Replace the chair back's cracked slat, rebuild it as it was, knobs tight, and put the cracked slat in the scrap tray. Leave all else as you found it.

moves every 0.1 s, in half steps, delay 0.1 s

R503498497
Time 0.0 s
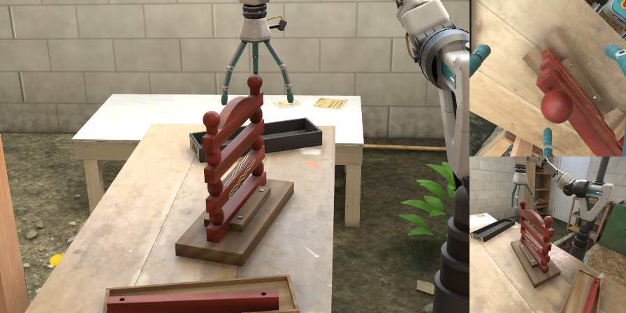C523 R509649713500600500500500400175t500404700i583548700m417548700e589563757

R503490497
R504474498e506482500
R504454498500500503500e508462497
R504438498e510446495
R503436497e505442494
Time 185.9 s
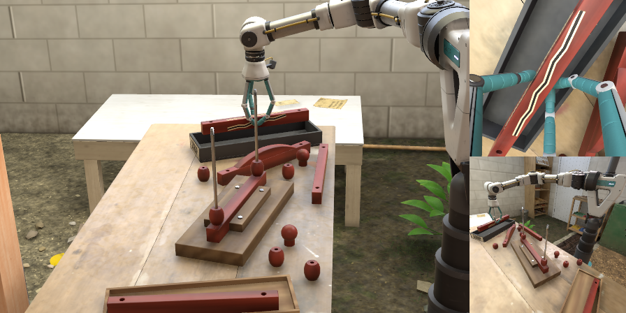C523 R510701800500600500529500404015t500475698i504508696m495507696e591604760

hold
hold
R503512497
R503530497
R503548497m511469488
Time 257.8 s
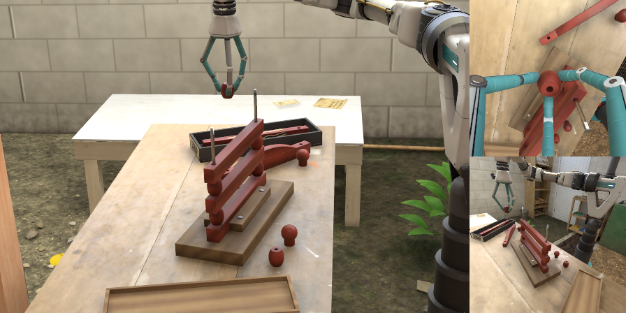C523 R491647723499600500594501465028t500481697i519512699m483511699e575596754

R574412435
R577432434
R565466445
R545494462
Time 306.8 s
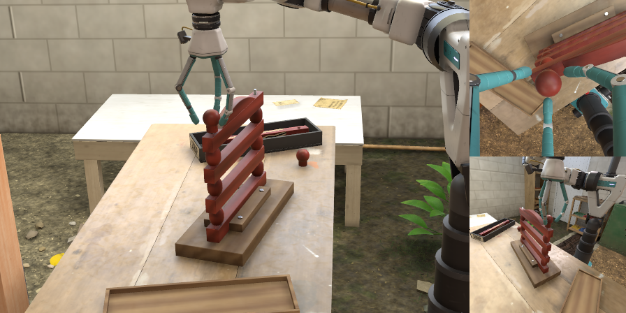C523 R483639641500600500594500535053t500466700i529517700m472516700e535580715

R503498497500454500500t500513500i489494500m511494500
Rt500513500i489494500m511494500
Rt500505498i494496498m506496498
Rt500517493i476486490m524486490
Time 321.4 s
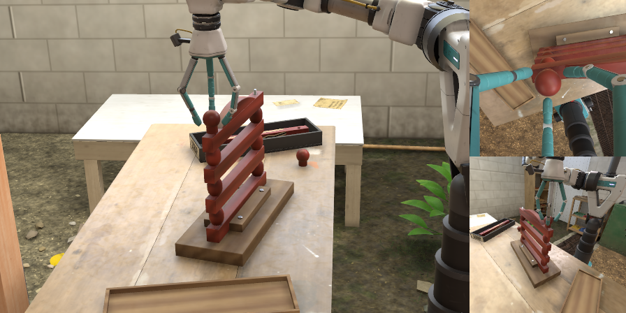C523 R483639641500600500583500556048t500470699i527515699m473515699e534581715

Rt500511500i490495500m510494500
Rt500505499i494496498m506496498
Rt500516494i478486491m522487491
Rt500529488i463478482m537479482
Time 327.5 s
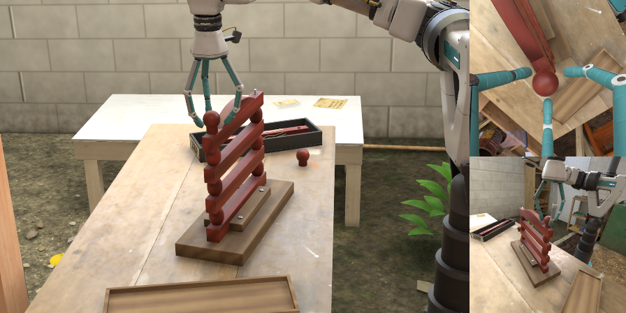C523 R483640640500600500533500406053t500467699i528516699m471517699e536575715

R501496498500368500500
R504498498500370500500
R503498497500370500500e494520500
R504498498500370500500
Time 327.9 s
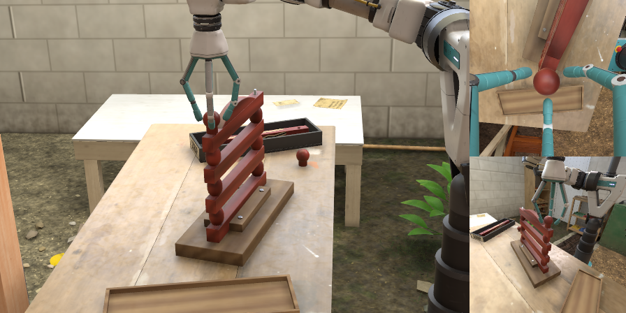C523 R483639640500600500586500450053t500467699i528516699m471517699e535578715

R503496497502370501500
R503498497502370501500e494516500
R501498498500392500500t500504500i496498500m504497500
R501498498500434500500t500510500i491495500m509495500
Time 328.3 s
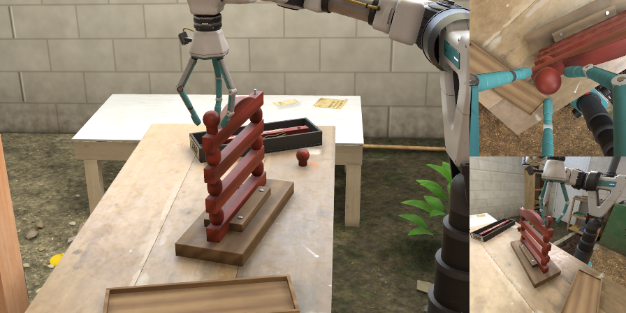C523 R483639640500600500593500536053t500467699i528516699m471517699e534582715

R503498497500472500500t500511500i490494500m510494500
R503498497t500511500i490494500m510494500
R503498497500498500500t500503499i493496498m506497498
Rt500513495i479487492m517490493
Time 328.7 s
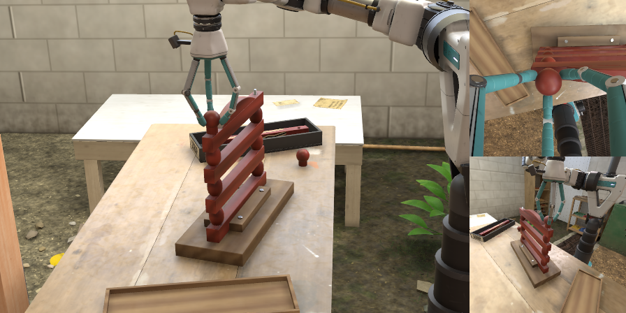C523 R483639640500600500579500562035t500477699i522513700m481511700e534582715

Rt500524490i467480484m529483486
Rt500525490i466479484m530484486
R503496497500526500500i467479485
R503496497500568500500t500523492m529485487
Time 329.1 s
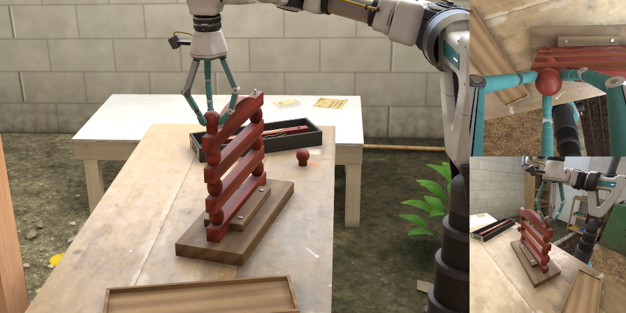C523 R483640640500600500579500562031t500478698i520513699m482509698e534582715

R501496496500608500500e504488501
R500496497500628500500
R500496497502634501500
R500496497502634501500e507484504
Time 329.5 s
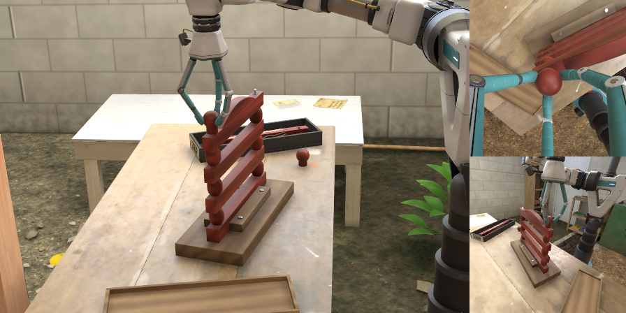C523 R483640640500600500599500513031t500478698i520513699m483509698e534581714

R501496498499634502500i468478484m529486487
R500494500499634502500e507480504
R500496500500634500500
R501496498500634500500e507478501
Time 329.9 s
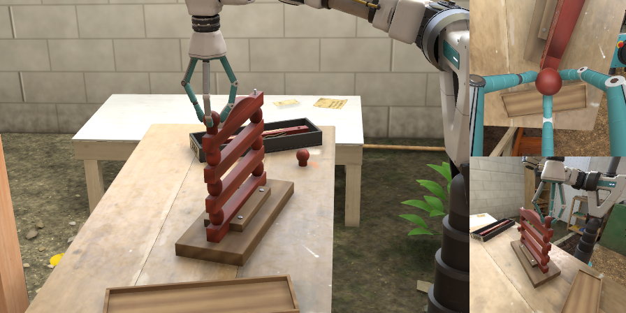C523 R482640640500600500577500436031t500478698i521512699m483510698e535578715

R503496500502634501500m528485488
R504494501502636501500
R504496501500636500500e507480501
R504496501500634500500t500527490i462476481m533483485
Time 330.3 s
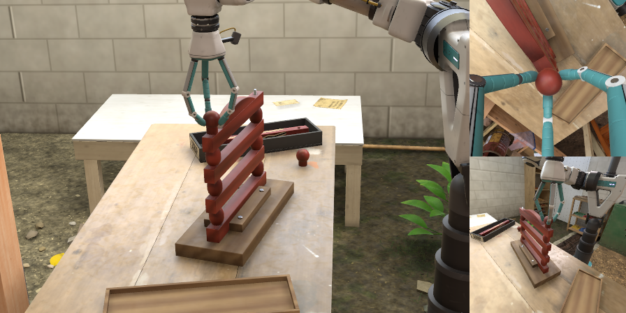C523 R482640641500600500506500400031t500478698i521512699m483510698e536574714

R506494500500634500500t500531488i458473478m537481482
R506496500500634500500t500534486i454470474m541478478e510476501
R506496500500636500500
R507494498502634501500
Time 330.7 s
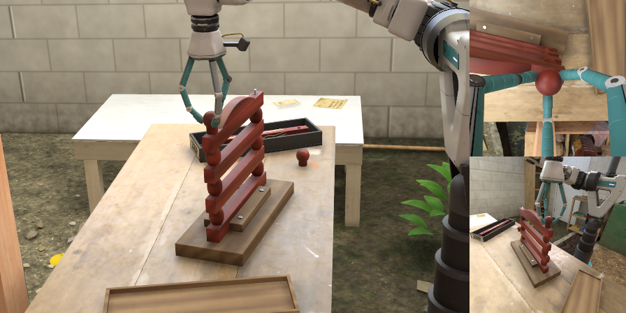C523 R482640641500600500430500428031t500478697i521512699m483509698e538570714

R507494498502634501500t500531488i458472477m538481481
R507494495502634501500t500527491i462474481m533483485e508476497
R507494495500636500500t500522492i467477484m528486488e510472495
R507494495500636500500t500524492i465475483m530485487e509470492
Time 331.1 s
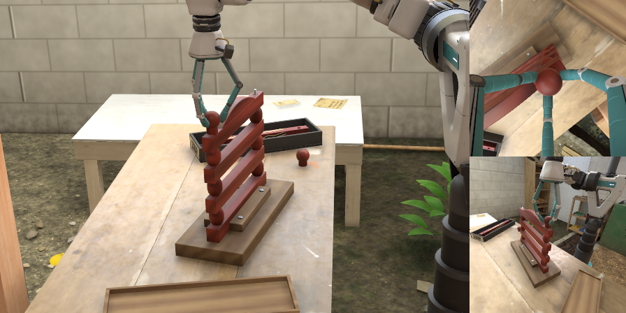C523 R483640642500600500400500502031t500479697i521513699m483510698e539566714

R505496494500626500500t500528490i459474479m533480484e509472492
R504496493500610500500t500532488i451474475m534475481
R502494494500580500500t500516495i473489491m517484493
R501494496500548500500t500499500i499505501m497496500
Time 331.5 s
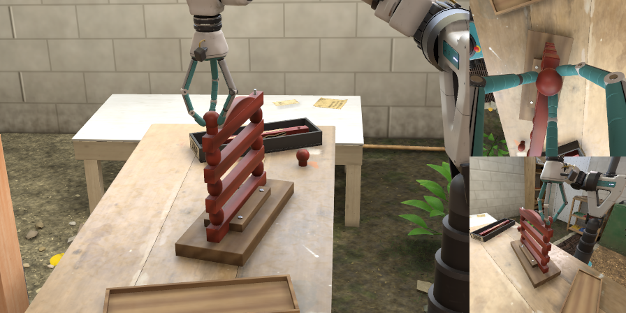C523 R483640641500600500430500571031t500479697i525504698m489517697e541560712

Rt500498501i500506501m495497501
Rt500498500i501506500m495497500
Rt500498500i501505500m497496500
Rt500498500i502504500m497496500
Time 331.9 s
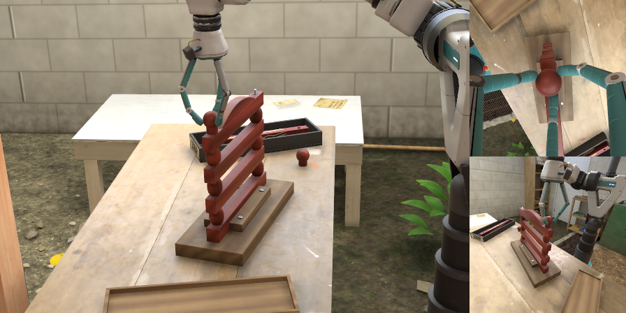C523 R483640641500600500446500584036t500476698i526507699m486519698e541559712

Rt500498500m496496500
Ri501501500
R504498498500492500500
R503498500500476500500t500501500m500500499
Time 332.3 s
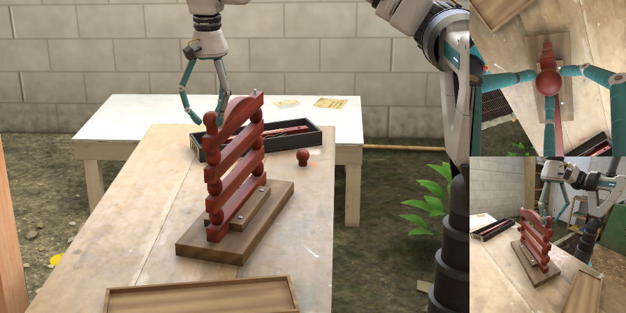C523 R483640641500600500446500584040t500474698i528511699m482515698e541559712

R503498500500472500500t500502502i494501501m501496502
R501498498502478501500t500507502i489498501m505494502
Rt500509501i489497500m501497501
Rt500501500i497499499m502499499
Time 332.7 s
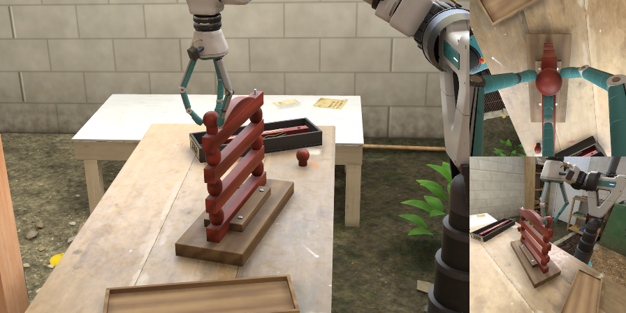C523 R483640641500600500435500576035t500476700i523513700m481511700e541560712

Rt500514495i481488492m520489492
Rt500527489i464478483m537479482
Rt500527489m536480483
Rt500527489i464478483
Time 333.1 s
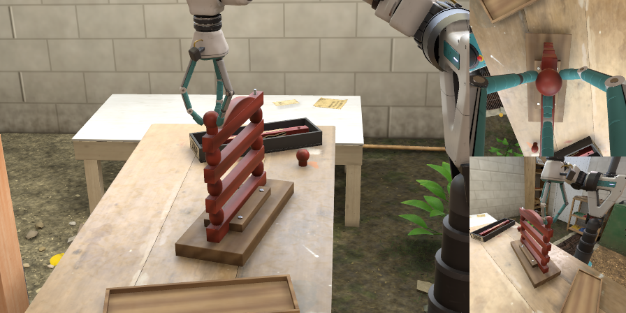C523 R483640641500600501434500575031t500479699i522513700m483510699e541560712

Ri464477483m536481483
Rt500528489i463476482m537481482
R500494497i462476481m538480481
Rt500529489i461475481m539480481
Rt500531488i459473479m541479479
Rt500535485i455471475m546477475
Rt500537485i453470474m547476474
hold
R500494497499502502500
R501494496499514502500
R501494496500530500500
R501494496500544500500e504488495
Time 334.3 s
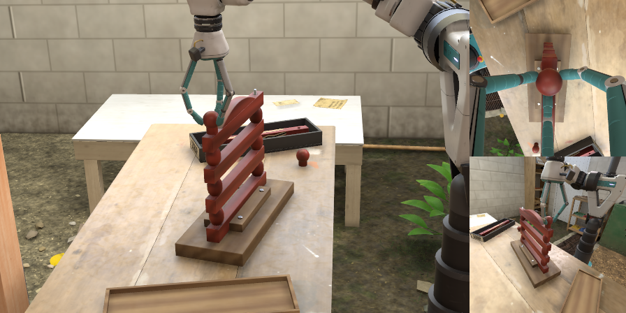C523 R483640641500600500436499577030t500479698i522512699m484510699e541560712

R500494494500552500500
R500494494499554502500
R495494493499548502500t500536485i447477474m539472476
R497494495500534500500i446479473m538469476
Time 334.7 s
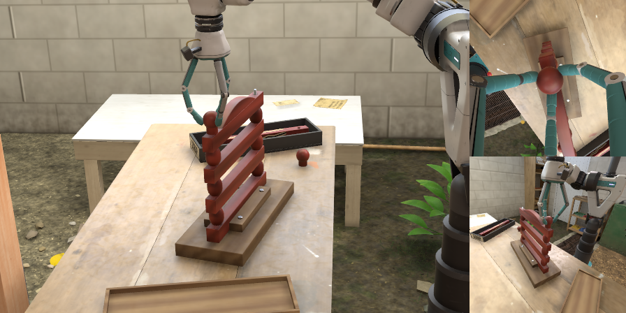C523 R484640641500600501460500592031t500479698i526507699m489514698e542558711

Ri444481473m537466476
Ri443483472m536464475
R497492497499502502500i443484473m535462475
Ri443486473m535461475
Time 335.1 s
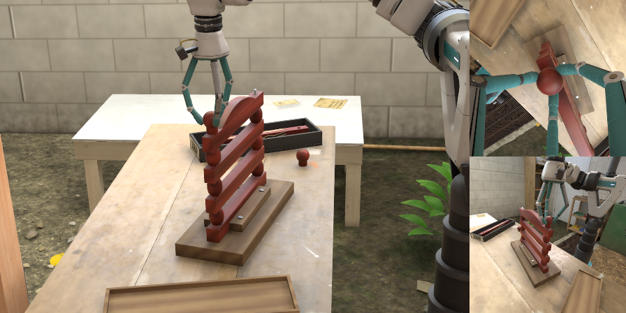C523 R484640641500600501473500596031t500480698i526505699m490516698e542558711

Ri442487473m534460475
Rt500527490i456483481m531473482
Rt500509497i484496496m510489496
Rt500499500i501500500m500501500
